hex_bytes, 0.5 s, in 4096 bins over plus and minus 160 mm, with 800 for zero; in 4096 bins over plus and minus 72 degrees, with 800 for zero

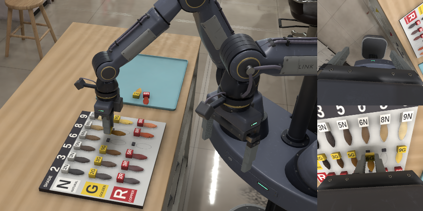R -129 842 1016, 0 100 0, 21 0 98, 23. L 163 595 655, 0 100 0, -59 0 81, 110. Camera 1748, 2 59 80, 100 -3 0

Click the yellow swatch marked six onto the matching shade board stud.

8027B58888028047E4FFB800800800800800800000
